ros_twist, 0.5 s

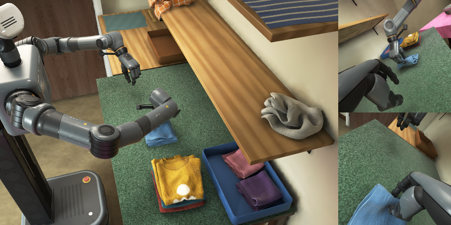R 565 -83 51, -3 -15 -99, 25 96 -15, 1, tips 16 32 123, 24 55 124, 6 44 68, -13 40 60. L 498 148 139, 4 -23 -97, -52 83 -21, 13, tips 17 -26 124, 25 -67 125, 6 -44 75, -13 -40 67. Base. Camera 340 -1093 1070, 20 71 -68, 96 -28 -2

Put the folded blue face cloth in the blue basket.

right_twist: {linear: {x: -0.002, y: -0.014, z: 0.123}, angular: {x: 0.25, y: -0.08, z: -0.16}}
right_gripper: {position: 0.000}
right_thumb: {thumb_x: 0.000, thumb_y: 0.000, thumb_z: 0.000}
right_index: {index_x: 0.000, index_y: 0.000, index_z: 0.000}
right_middle: {middle_x: 0.000, middle_y: 0.001, middle_z: -0.006}
right_ring: {ring_x: 0.000, ring_y: 0.002, ring_z: -0.004}
left_twist: {linear: {x: 0.000, y: 0.000, z: 0.000}, angular: {x: 0.00, y: 0.00, z: 0.00}}
left_gripper: {position: 0.014}
left_thumb: {thumb_x: 0.000, thumb_y: 0.000, thumb_z: 0.000}
left_index: {index_x: 0.000, index_y: 0.000, index_z: 0.000}
left_middle: {middle_x: 0.000, middle_y: 0.000, middle_z: 0.000}
left_ring: {ring_x: 0.000, ring_y: 0.000, ring_z: 0.000}
cmd_vel: {linear: {x: 0.000, y: 0.000}, angular: {z: 0.000}}
